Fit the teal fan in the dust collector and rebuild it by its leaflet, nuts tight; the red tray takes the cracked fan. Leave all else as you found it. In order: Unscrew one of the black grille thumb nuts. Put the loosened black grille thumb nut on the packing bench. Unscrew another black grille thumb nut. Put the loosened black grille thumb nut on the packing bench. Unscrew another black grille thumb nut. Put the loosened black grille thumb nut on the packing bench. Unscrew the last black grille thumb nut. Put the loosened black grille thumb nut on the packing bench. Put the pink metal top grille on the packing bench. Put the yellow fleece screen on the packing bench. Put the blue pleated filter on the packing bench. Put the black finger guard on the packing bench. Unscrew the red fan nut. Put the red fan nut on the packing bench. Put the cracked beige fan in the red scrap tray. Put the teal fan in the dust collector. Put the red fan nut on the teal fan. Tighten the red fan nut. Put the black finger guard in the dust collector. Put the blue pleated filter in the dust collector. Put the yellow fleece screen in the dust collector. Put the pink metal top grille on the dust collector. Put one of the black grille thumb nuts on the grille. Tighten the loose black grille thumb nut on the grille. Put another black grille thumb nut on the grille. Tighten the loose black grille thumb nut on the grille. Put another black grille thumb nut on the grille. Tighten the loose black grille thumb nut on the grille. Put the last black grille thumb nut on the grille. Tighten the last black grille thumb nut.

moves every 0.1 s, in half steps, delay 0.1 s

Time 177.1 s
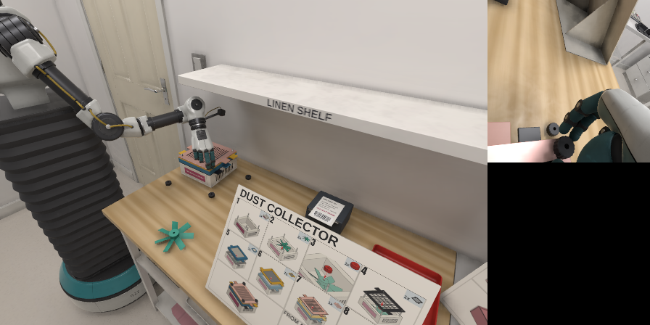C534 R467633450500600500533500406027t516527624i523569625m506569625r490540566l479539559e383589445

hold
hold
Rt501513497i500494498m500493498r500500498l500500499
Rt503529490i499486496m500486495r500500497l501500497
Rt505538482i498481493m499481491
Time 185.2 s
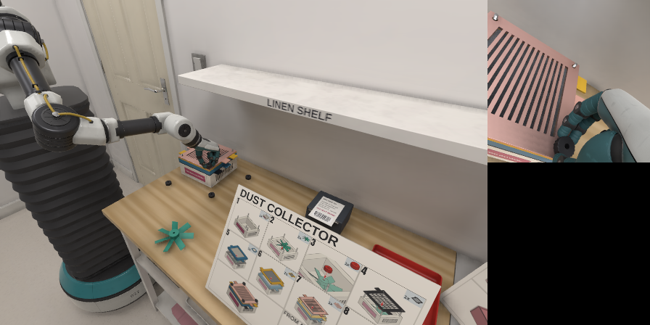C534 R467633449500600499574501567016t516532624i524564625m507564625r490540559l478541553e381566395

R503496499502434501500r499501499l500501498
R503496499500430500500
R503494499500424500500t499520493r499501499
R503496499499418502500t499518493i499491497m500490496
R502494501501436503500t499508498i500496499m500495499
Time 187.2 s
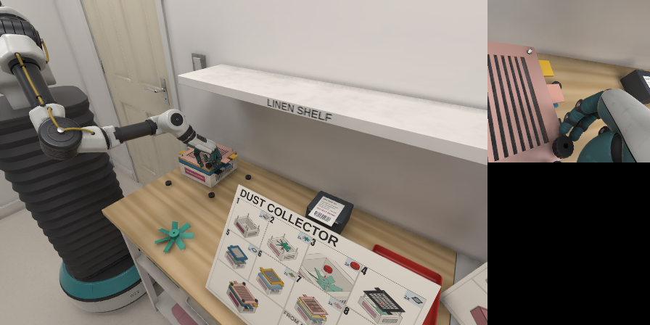C534 R467633449499600500600501506031t515524624i524570625m506570625r490540566l478540559e375578401

R500498504498616499500
R500498504497616501500t500502500i500499500m500498500
R500498504497614501500t500505500i500496500m500495500
R500498504497614501500
R499498504497582501500t500504500i500496500m500495500
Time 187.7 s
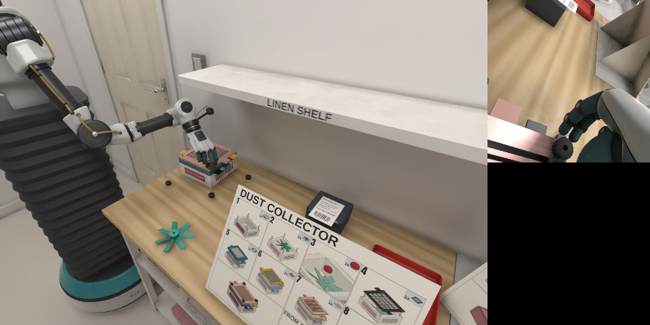C534 R467633450500600501558500419026t515527624i524568625m506567625r490540566l479539560e377591433

R497496503497540501500t500504500i500496500m500496500
R496496500499480502500t500501500i500501500m500499499
R494496498501426503500t501507498i500498499m500496498r500500498l500500499
R494496498499394502500t501512496i499495498m500493497r500500497l501500497
R496496499500384500500t500510497i499496499m500495498
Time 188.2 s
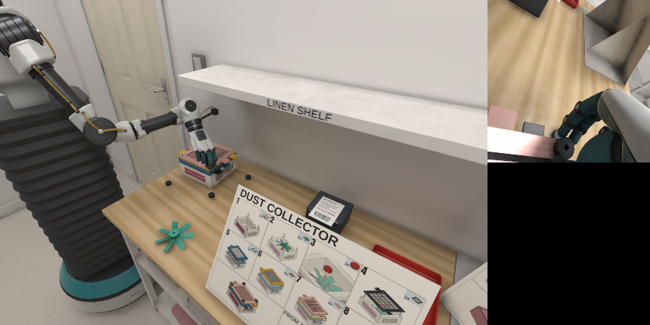C534 R467633450499600500563501422019t516531624i524565625m506565625r490540566l479539559e379591437

R498496499500382500500t499512496i499495499m500495498r500500497l501501497
R498496499502384501500t499514496i499494499m500494498r500500497l501500497
R498496499502388501500t499517494i499493498m500492497
R498494499502394501500t500519493i499491497m500491496r500500497l500500498
R500494500502402501500t500521492i499490497m500490496l500500498
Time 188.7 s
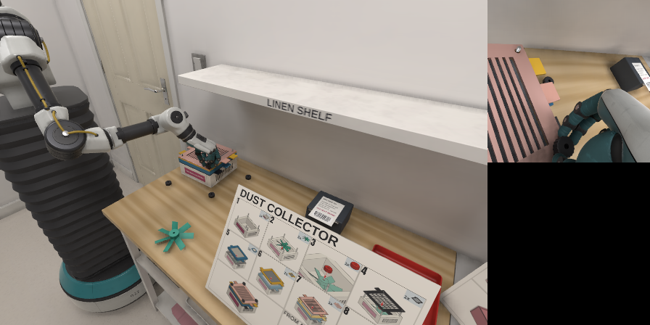C534 R467633450499600499599501512017t516532624i523564625m506564625r490540561l479539555e374582406

R501494498502418501500r500501497l500500498
R501494498502430501500r500501497l500501498
R501496498502434501500
R503496499502434501500
R503496499502434501500r500501499l500501499
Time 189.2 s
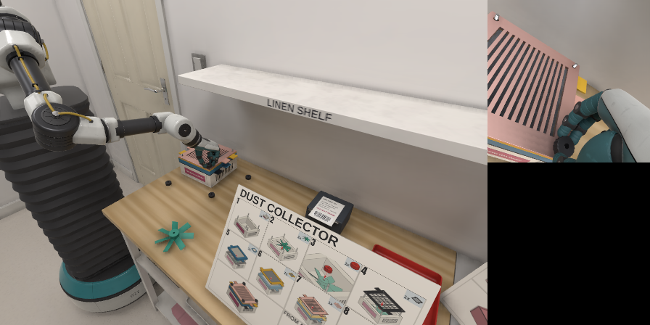C534 R467633449500600499569501572016t516533623i524564625m506564625r490541557l479540552e381566394

R503494499502434501500
R503494499500430500500
R503494499500422500500t499520493r499501499l500501500
R502494501499418502500t499517494i498491497m500491497r500501499
R501494503501438503500t499507498i499496499m500496499
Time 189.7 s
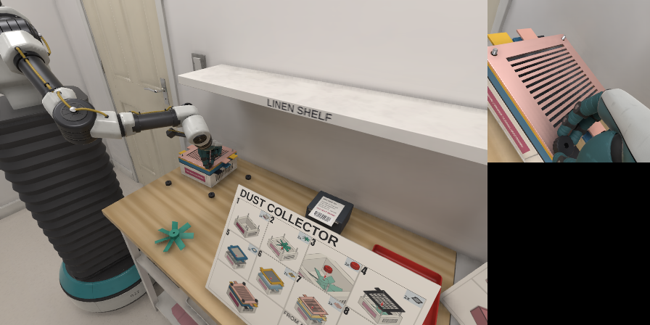C534 R467633449500600499513501599016t516533623i524564625m506564625r490542556l478542551e390566403

R499494502502470501500t500499500i500501500m500501500r500499500l500499500
Rt500497500i500503500m500503500
Rt499496500i500505500m500505500
hold
R497496503
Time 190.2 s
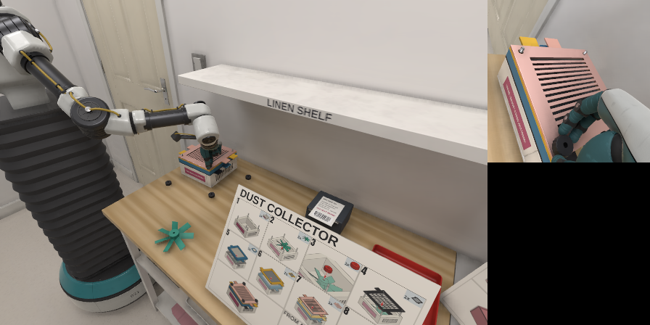C534 R468633449500600500493500600024t517529624i524568625m506568625r490541556l478541551e395568413

Rt499497500i500500501r500500502l500500503
Rt499497500r500499506l501499503
R497496501500502500500t499497500r500499505l501500505
R498496499498528499500i500500499
R496496499498560499500m500501500r500500502l500500503
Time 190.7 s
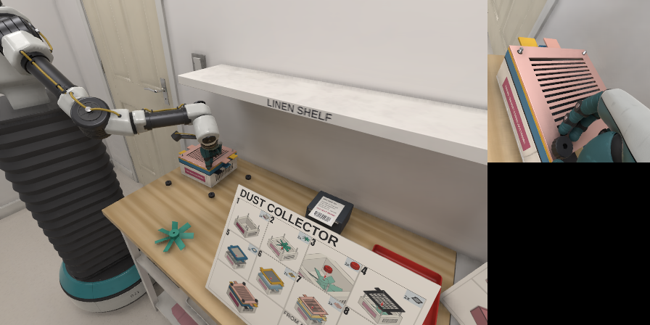C534 R468633449500600500495500600029t515525624i524569626m506569625r490540561l478540555e395568413

R494496500498578499500t500499501i500501500r500500502
R493496502501576498500r500500502l500500502
R494496504501570498500r500500502
R496498505501566498500r500500502l500500501
R499498504501566498500r500500502
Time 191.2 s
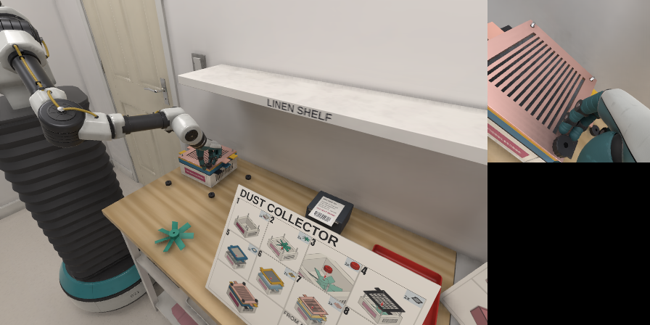C534 R467633449500600499555501583031t515524625i524570626m506570625r490540564l478541558e386564397

R497498503500566500500
R497496503501566498500l501499501
R499496504501570498500
R499498504500582500500
R499498504500594500500
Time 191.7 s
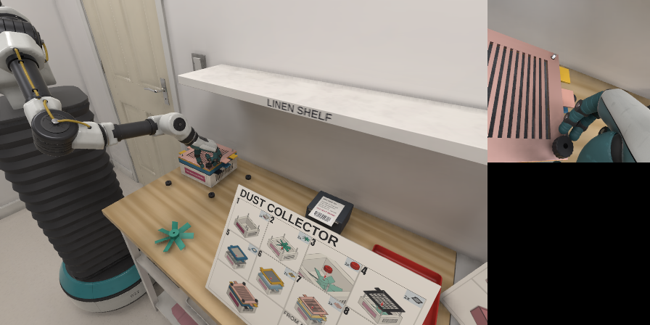C534 R467632449500600500593500537031t515524625i524570626m506570625r490540566l479539559e378571396

R499498504498604499500
R500498504498610499500
R500498504498614499500
R500498504497618501500t500505500i500495500m500497500
R500498506497616501500t500506500i500494500m500495500
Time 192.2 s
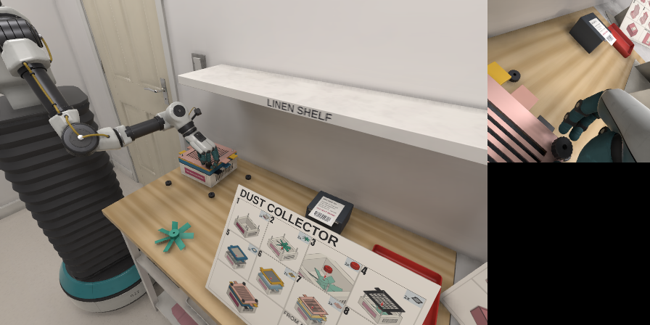C534 R467632450500600501585500447031t515524625i524570626m506570625r490540566l479539559e374589420

R498498506497612501500t500506500i500493500
R497498503497578501500t500504500m500495500
Rt500502499i500498499m500499499
R496498499499474502500t501510497i499494498m500495498r500500498l500500499
R496498499499422502500t502519493i498491496m500492496r500500497l500500497
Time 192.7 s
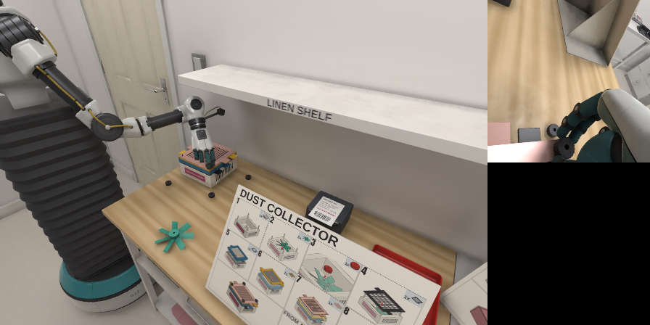C534 R467633450500600500536500407020t515530625i524564626m506566625r490540566l479539559e383590444

R494496498500392500500t502523491i498488496m499489496l501500497
R496496499500384500500r500500497
R496494499500382500500t501523491i498487496m499490496r500500497l501501498
R499494497502384501500l500500498
R499494497502388501500t500522492r500500497l500500498
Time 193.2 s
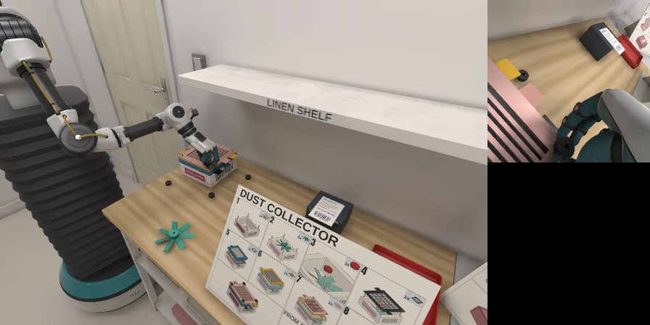C534 R467633450500600499597500475016t517533624i524563625m505564624r490540561l479540555e373589418

R499494497502394501500l500500498
R501494498500406500500r500501497l500501498
R501494498500420500500
R501496498500430500500t499521492i498488496m501492497r500501498l500501498
R501496498502434501500
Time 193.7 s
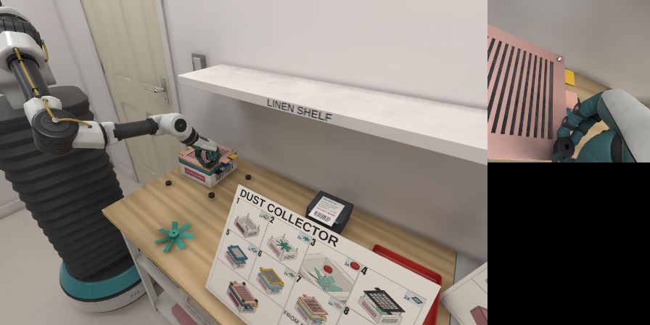C534 R467633450500600499583501555016t517533624i524563625m505564624r490541558l479541553e378570396

R503494499501434503500t498520492r500501499
R503496499499434502500
R503496499500434500500
R503494499500430500500t499519493i498489497r499501499l500501499
R503494499502420501500t499520493
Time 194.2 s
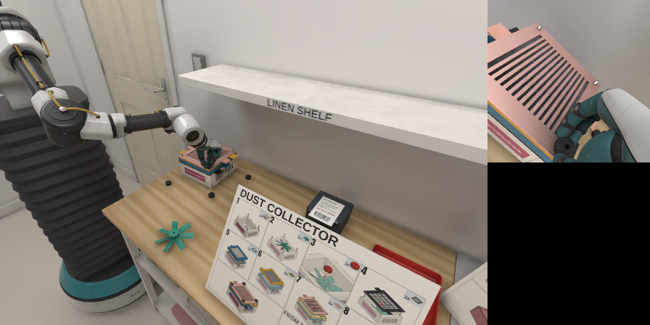C534 R467633449500600499540501592016t516532624i524563625m506564625r490542557l478541551e386564398

R504494500502418501500t499517494i498491497m500492497
R502494501502442501500t500506498i499496499m500497499r501500500l500499500
R501494503t500499500i500501500m500501500r501499501l500499501
R500494500498522499500t500497500i500503500m500503500
R500496500498562499500t499496500i500505500m500505500
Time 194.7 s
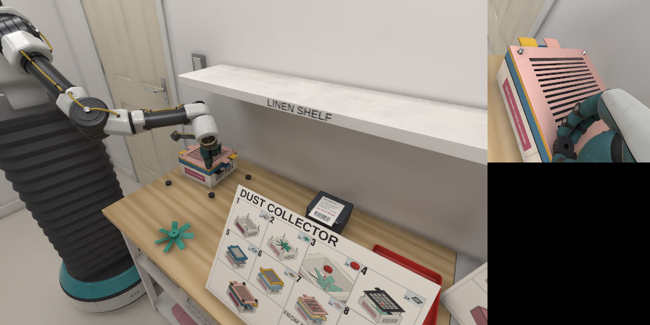C534 R467633449500600500496500600019t517531624i524564626m506565625r491542557l478541551e395568412

R496496499500580500500t498494500i500505499m500506500r500499502l500500502
R495494502500576500500i499505499m500502500r500499506l500500503
R496494505501570498500i499502500l501499503
R498496506501566498500m500499501l501498505
R497498503501566498500r499500502
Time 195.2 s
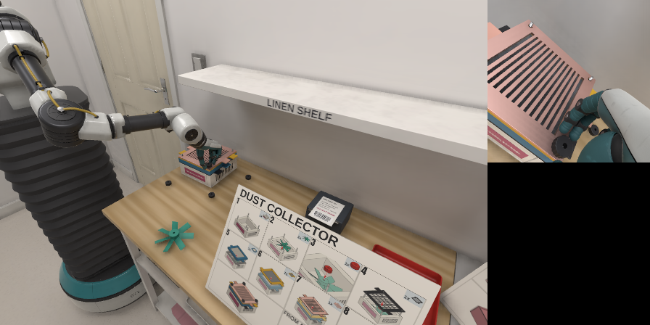C534 R467632449500600499556501583031t515524624i524571625m507570625r491540562l478541555e386564397

R497498503500566500500r499500502l500500503
R497496503501568498500l500500502
R499498504501572498500r500500502
R499498504500582500500r500500502
R499498504500594500500
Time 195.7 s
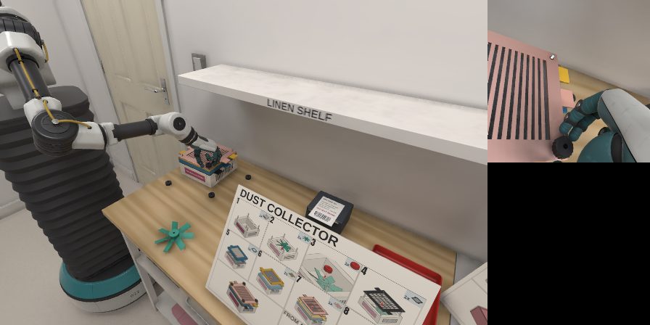C534 R467632449500600500593500536031t515524624i523570625m507570626r490540565l478539559e378571396

R499498504498606499500
R500498504498614499500
R500498504498616499500
R500498504497618501500t500503501i500495500m500495500
R499500504497616501500m500494500
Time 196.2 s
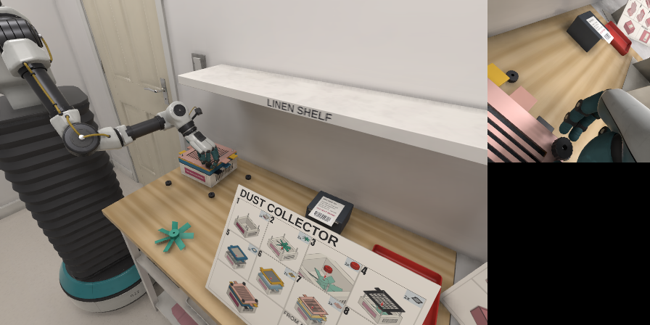C534 R467632450500600501589500453031t515524624i523570625m507569626r490540566l478539559e374590421

R500498504497608501500t500504500i500495500m500494500
R499498504497574501500t500506500i500495500
R497496503499528502500t500506498i500498499m500497498r500500499
R494498500499468502500t501513496i499495498m499492496r500500497l501500498
R494496500499418502500t502520493i499491497m499488495
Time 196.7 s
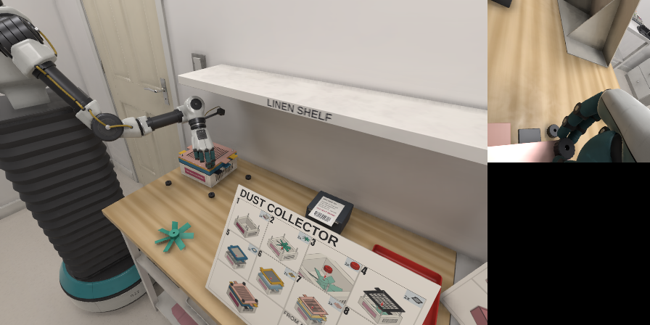C534 R468632450501600500535500406020t515530624i523564625m507566626r490540566l478539559e383590444

R494496498499390502500t501515495i499493498m499490496r500500497l501501497
R496496499499384502500t500516495i499492498r500500497
R496494499502382501500t499518494i499491497m500490496l501500498
R498494499502384501500t499521492i499490496m500489495r500500497l500500498
R499496497502388501500l500500498
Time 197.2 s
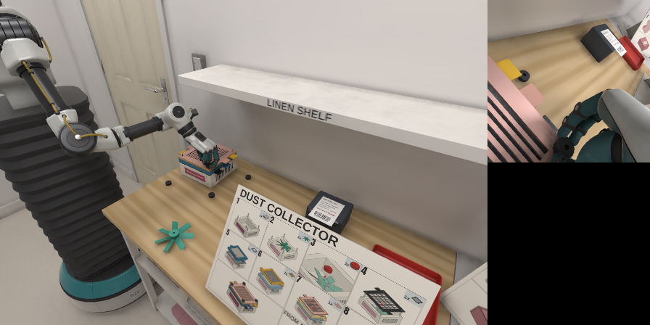C534 R467632450500600499597500477016t518532624i524563625m506564625r490540561l479540555e374588417

R499496497502396501500t498522492i498489497m500488496r500501497l500500498
R499494497502406501500m500488496r500501497l500501498
R501494498502420501500
R501496498500432500500
R501496498500434500500t498520493i498490497r500501499l500501498
